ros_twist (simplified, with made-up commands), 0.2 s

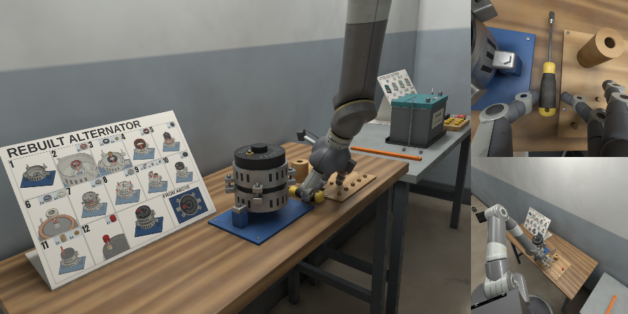R 381 -337 20, 10 -44 -89, -90 -43 11, 41, tips 0 -32 175, 30 104 172, 0 32 178, -30 105 171. Base. Camera 900 428 433, -34 -88 -31, -92 38 -7

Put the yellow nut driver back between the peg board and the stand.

twist: {linear: {x: -0.002, y: 0.003, z: 0.028}, angular: {x: 0.00, y: 0.00, z: 0.00}}
gripper: {position: 0.047}
thumb: {thumb_x: 0.000, thumb_y: 0.000, thumb_z: 0.000}
index: {index_x: 0.000, index_y: 0.000, index_z: 0.000}
middle: {middle_x: 0.000, middle_y: 0.000, middle_z: 0.000}
ring: {ring_x: 0.000, ring_y: 0.000, ring_z: 0.000}
cmd_vel: {linear: {x: 0.000, y: 0.000}, angular: {z: 0.00}}
